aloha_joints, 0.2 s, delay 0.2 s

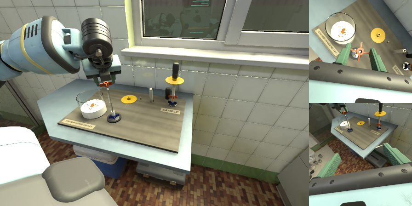R joints 89 25 -17 129 -93 85 2, 434 -57 288, 22 89 -39, 98 -21 5, 110. L joints 4 101 48 122 -109 107 97, 441 512 207, 25 53 -81, 91 -42 0, 47. Torso joints 295. Base. Camera 214 58 432, 62 54 -58, 66 -75 0
[0.075, 1.763, 0.844, 2.126, -1.894, 1.870, 1.694, 0.43, 1.560, 0.431, -0.300, 2.254, -1.626, 1.490, 0.032, 1.00, 0.295, 0.000, 0.000, 0.000]

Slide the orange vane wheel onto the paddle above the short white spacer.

[0.063, 1.755, 0.830, 2.144, -1.907, 1.858, 1.714, 0.41, 1.560, 0.431, -0.300, 2.254, -1.626, 1.490, 0.032, 1.00, 0.295, 0.000, 0.000, 0.000]
